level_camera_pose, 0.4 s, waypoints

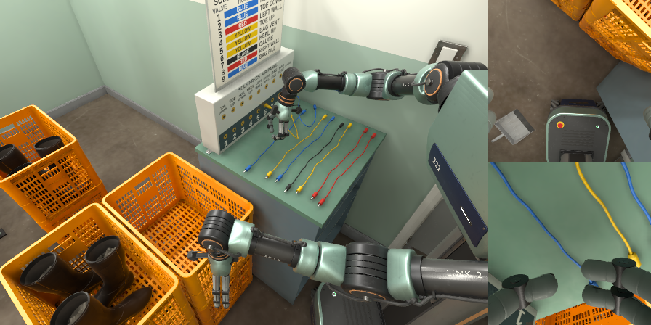R 103 719 842, -24 96 -10, 39 1 -92, 18, tips 0 -18 130, 12 17 131, -12 17 131. L -67 768 310, 0 100 0, 6 0 100, 126, tips 0 75 145, 12 -74 147, -12 -74 147. Base. Camera 823, -1 72 69, 100 2 0
R526680461476596490539501408018t500500500i500500500m500500500 L483692327500600500506500600126t500500500i500500500m500500500 B500500500

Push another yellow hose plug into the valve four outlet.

R523688438487596476576494435018m500501500 B500499500
